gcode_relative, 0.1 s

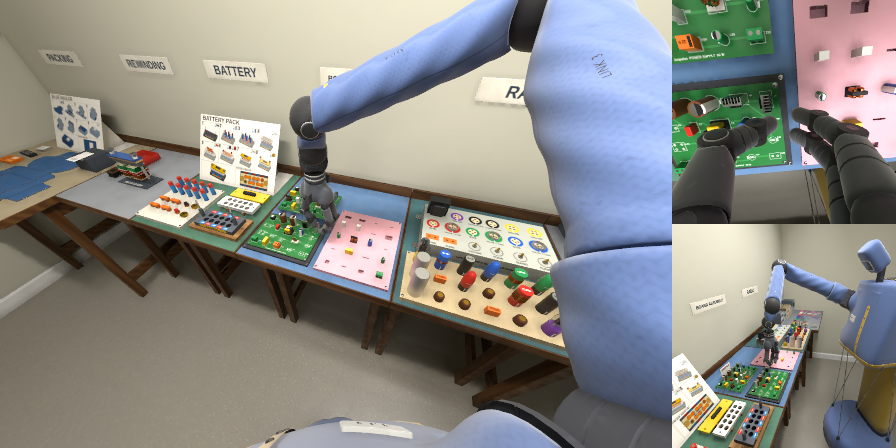R 699 -25 897, -1 -1 -100, -59 -81 1, 16, tips 0 -20 176, 15 19 178, -15 18 178. Base. Head -7 43. Camera 140 -13 1423, 72 -9 -69, -12 -99 0

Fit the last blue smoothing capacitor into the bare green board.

G91 G1 X-9.3 Y-25.8 Z-0.2 A0.1 B-0.1 C8.4 S15.9
